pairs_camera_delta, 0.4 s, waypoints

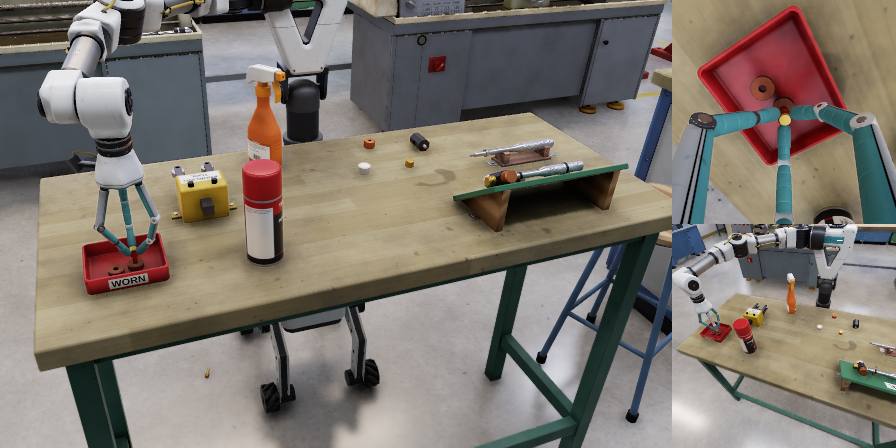R -385 45 1175, -3 85 53, 63 -40 66, 12, tips 0 -12 200, 12 7 200, -11 6 200. Base. Camera 1714, 3 -84 -54

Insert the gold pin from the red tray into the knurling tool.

position x=+2 y=-33 z=-9 grip=-12 thumb thumb_x=+0 thumb_y=+15 thumb_z=-6 index index_x=-18 index_y=-11 index_z=-8 middle middle_x=+19 middle_y=-11 middle_z=-9
